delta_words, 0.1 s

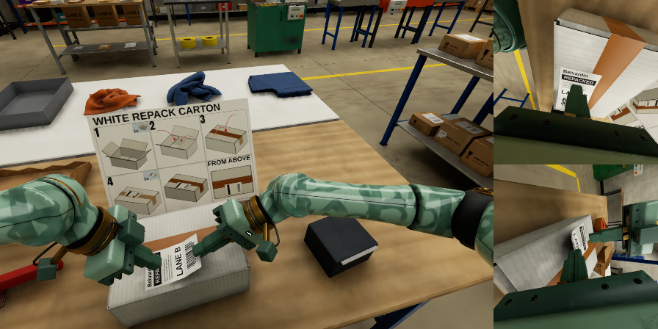R -91 438 247, -83 51 -24, -49 -86 -15, 0. L -176 436 221, 40 91 12, -28 0 96, 0. Base. Head -14 41. Camera 573, 0 66 75, 100 0 0

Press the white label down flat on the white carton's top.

R right 2 down 9 tipaway 0 close 1 L right 2 down 14 tipaway 0 B500500500
